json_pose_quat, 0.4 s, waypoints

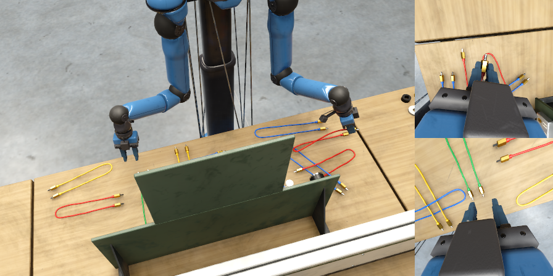R 295 -491 133, 26 -5 -96, -18 -98 0, 37. L 431 438 154, 15 40 -91, 96 -29 3, 15. Base. Camera 1215 -311 1473, -56 10 -82, 25 97 -6
{"right": {"position": [0.295, -0.491, 0.133], "rotation": [0.012, 0.987, -0.088, 0.132], "gripper": 0.037}, "left": {"position": [0.431, 0.438, 0.154], "rotation": [0.117, -0.783, -0.582, -0.183], "gripper": 0.015}, "base": [0.000, 0.000, 0.000]}

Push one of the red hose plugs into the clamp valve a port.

{"left": {"position": [0.434, 0.461, 0.240], "rotation": [0.115, -0.812, -0.525, -0.226], "gripper": 0.000}}
